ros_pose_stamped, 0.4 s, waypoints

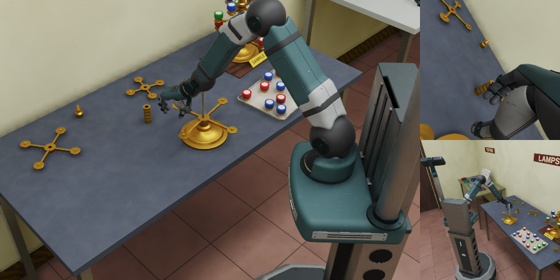R 507 -374 122, 0 -20 -98, 88 -47 9, 41, tips 15 19 124, 23 75 126, 7 75 125. Base. Camera 331 1039 1240, 3 -75 -66, -100 -4 0
pose: {position: {x: 0.5074, y: -0.3737, z: 0.1221}, orientation: {x: 0.856, y: 0.507, z: -0.054, w: 0.087}}
gripper: {position: 0.0409}
thumb: {thumb_x: 0.0152, thumb_y: 0.0189, thumb_z: 0.1244}
index: {index_x: 0.0234, index_y: 0.0746, index_z: 0.1257}
middle: {middle_x: 0.0066, middle_y: 0.0749, middle_z: 0.1253}
base: {forward: 0.0000, left: 0.0000, turn_left: 0.000}

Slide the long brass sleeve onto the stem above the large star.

pose: {position: {x: 0.6114, y: -0.4470, z: 0.0941}, orientation: {x: 0.734, y: 0.640, z: -0.170, w: 0.152}}
gripper: {position: 0.0410}
thumb: {thumb_x: 0.0151, thumb_y: 0.0185, thumb_z: 0.1244}
index: {index_x: 0.0234, index_y: 0.0744, index_z: 0.1259}
middle: {middle_x: 0.0066, middle_y: 0.0758, middle_z: 0.1255}
base: {forward: 0.0001, left: 0.0000, turn_left: 0.000}
